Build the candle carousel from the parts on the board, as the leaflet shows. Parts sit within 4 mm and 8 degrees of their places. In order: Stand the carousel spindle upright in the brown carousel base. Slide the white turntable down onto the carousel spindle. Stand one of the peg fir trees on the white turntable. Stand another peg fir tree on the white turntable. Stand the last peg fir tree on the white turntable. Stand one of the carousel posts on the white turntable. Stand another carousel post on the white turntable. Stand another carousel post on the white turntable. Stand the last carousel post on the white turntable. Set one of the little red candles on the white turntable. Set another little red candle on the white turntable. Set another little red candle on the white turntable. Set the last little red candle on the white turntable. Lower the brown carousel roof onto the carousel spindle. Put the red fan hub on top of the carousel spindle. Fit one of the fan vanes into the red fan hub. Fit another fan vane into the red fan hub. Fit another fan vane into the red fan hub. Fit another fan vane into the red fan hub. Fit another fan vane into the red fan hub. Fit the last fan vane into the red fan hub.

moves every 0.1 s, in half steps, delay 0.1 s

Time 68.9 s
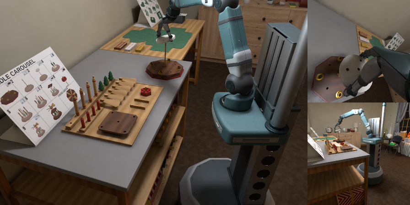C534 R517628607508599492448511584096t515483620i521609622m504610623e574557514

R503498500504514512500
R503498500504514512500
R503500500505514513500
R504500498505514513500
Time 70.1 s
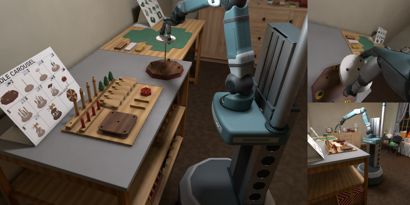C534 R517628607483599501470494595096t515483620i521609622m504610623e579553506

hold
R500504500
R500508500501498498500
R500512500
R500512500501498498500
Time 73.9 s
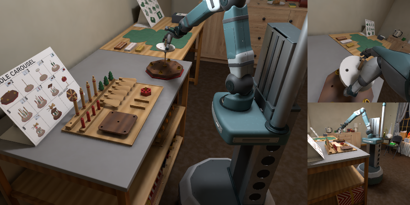C534 R517643608457590508499491600096t515483620i523615619m504610623e578554509

R500572500
R500572500
R500572500
R499562502
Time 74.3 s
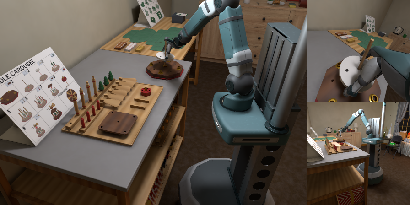C534 R517658608456590508500491600096t515483620i523615619m504610623e575558516

R499548502
R500532500
R500518500
R501508498
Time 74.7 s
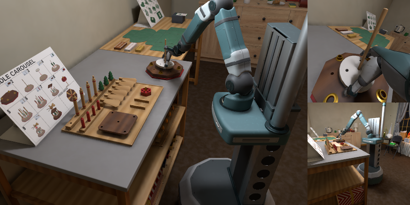C534 R517669608456590508500491600096t515483620i523615619m504610623e571562522

hold
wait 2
Rt500501501i500503499m500497501
Rt499500500i499500500m499500500
Rt500498499i500502499m500502499
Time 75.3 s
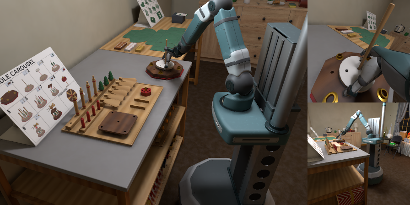C534 R517670608456590508500491600096t515482620i523616618m504611623e571562523

R500502500t499498498i500500499m500503498
Ri500499500
Rt500498499m500504497
Rt501498499i499500500
Rt501498500
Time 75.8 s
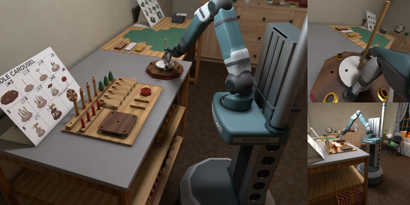C534 R517670608456590508500491600096t514480618i522616618m504614621e571562523

hold
Rt500499500
hold
hold
R500474500
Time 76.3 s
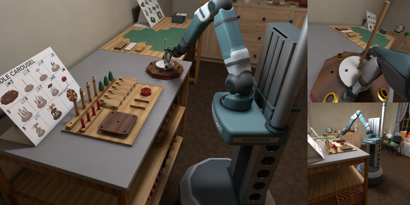C534 R517670608456590508500491600096t515478618i521616618m504616619e571562523

R500446500
R500416500
R500398500
R498388499
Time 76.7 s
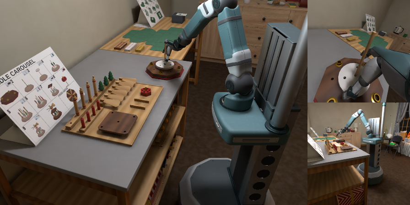C534 R517657608456589508500491600096t515478618i521616618m504616619e574558517

R495388497500498500500
R479396485500494497500
R458410469498486496500
R435440453496480492500
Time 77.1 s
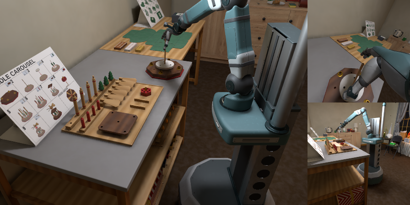C534 R515636607457590507498491600096t515478618i521616618m504617619e580553506

R417474440497474491500
R409500434497472491500
R410516433497472491500
R419530438496476492500
